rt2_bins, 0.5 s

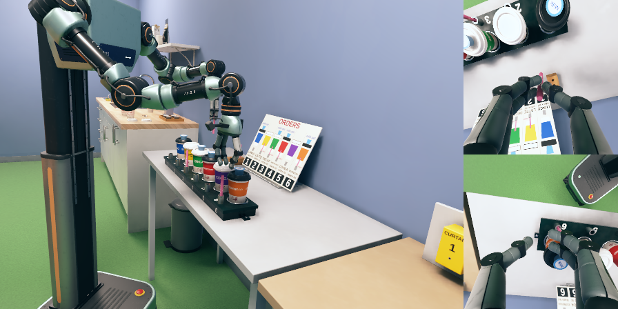R 610 -163 203, 0 0 -100, -78 62 0, 24, tips 0 -21 146, 12 20 146, -12 20 147. L 386 403 263, 0 0 -100, -37 93 0, 1, tips 0 10 146, 12 -6 146, -12 -11 147. Base. Camera 822 -1058 459, -21 95 -24, 97 24 7

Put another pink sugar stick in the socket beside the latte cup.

0 128 127 128 128 128 128 207 128 128 128 128 128 128 128 128 128 128 127 128 128 128 128 255 128 128 128 128 128 128 128 128 128 67 39 128
